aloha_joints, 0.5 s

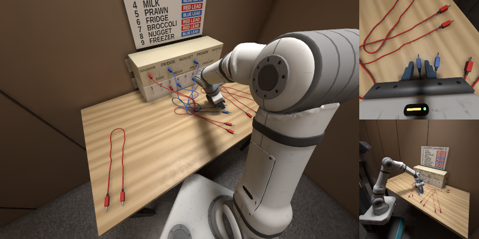R joints -36 20 108 -41 60 115, 527 180 17, 33 -47 -82, -82 -57 0, 29. Torso joints 286. Base. Head 26 52. Camera -8 183 491, 56 27 -78, 43 -90 0
[-0.626, 0.346, 1.891, -0.720, 1.047, 2.008, 0.26, 0.286, 0.000, 0.000, 0.000, 0.450, 0.902]

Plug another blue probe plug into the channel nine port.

[-0.626, 0.346, 1.889, -0.720, 1.048, 2.007, 0.00, 0.286, 0.000, 0.000, 0.000, 0.449, 0.902]
